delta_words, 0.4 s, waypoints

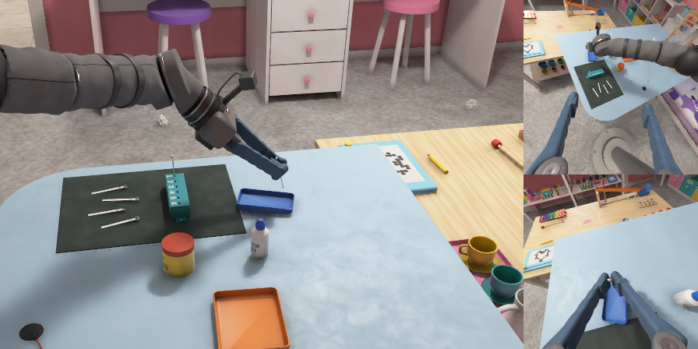R 40 581 969, 73 68 7, 9 0 -100, 3. L -426 295 1025, 59 73 -34, -39 -11 -92, 124. Camera 656, 1 52 85, 100 -2 0

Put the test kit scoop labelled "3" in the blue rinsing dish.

R right 4 down 3 tipright 1 close 3 L tipaway 0
